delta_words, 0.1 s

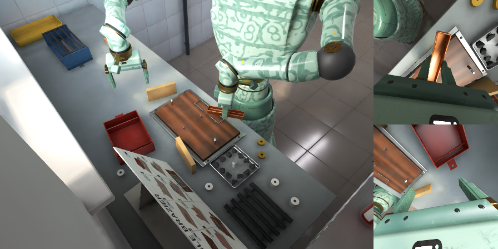R -241 637 715, -1 100 2, -99 -1 -16, 110. L 108 748 655, 0 100 0, -28 0 -96, 27. Base. Camera 828, -4 78 62, 100 5 0

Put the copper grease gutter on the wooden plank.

R right 0 L left 19 away 15 cw 9 close 27
